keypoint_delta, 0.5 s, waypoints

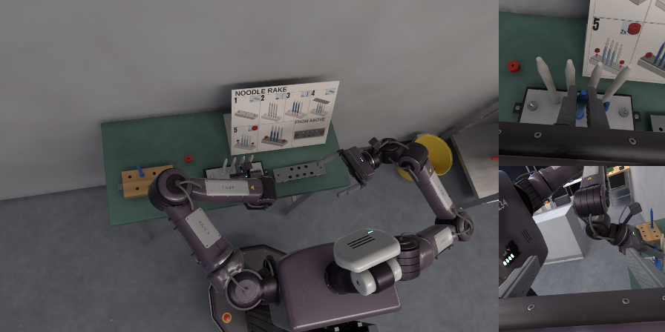R 413 977 328, -89 18 -42, -37 25 89, 110. L 155 1184 419, -16 67 73, 98 1 21, 11. Base. Camera 1334, 15 93 34, 99 -16 0

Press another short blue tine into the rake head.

R498500500500500499501500500 L500506500490501498511501502 B500500500
